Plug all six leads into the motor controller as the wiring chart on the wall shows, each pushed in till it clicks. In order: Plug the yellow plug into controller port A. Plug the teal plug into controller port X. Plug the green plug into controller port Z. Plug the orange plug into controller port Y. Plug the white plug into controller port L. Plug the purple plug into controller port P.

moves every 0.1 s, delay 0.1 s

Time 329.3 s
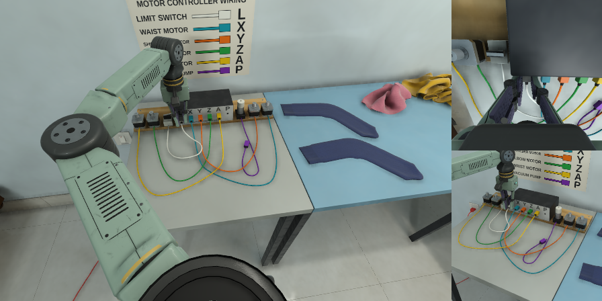C549 R459631402500600500599500515015e435573315

hold
R500500499500500500514
R500500499500500500508
hold
hold
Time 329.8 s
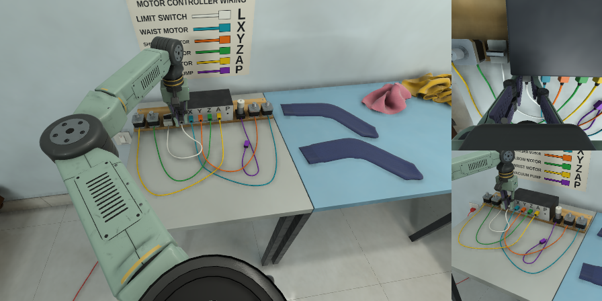C549 R459631402500600500599500515019e435574315

hold
hold
R502493497
R507486494500501500500
R521483489500503500500
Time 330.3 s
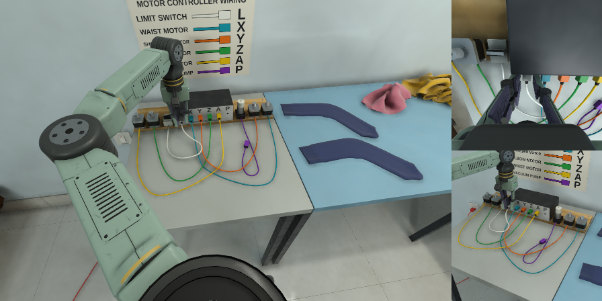C549 R459630402500600500599500515023e435573315

R535487484500506500500
R546494482500509500500
R549501483499511500500
R552506483499512500500
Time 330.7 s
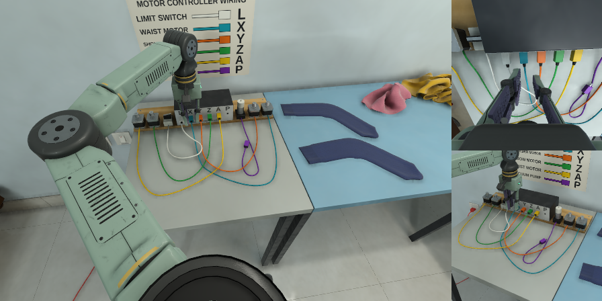C549 R472625396500600500600500507023e434570314

R553508483499513500500
R550509484500512499500e511509511
R550511485500512499500
R547513486500511499500
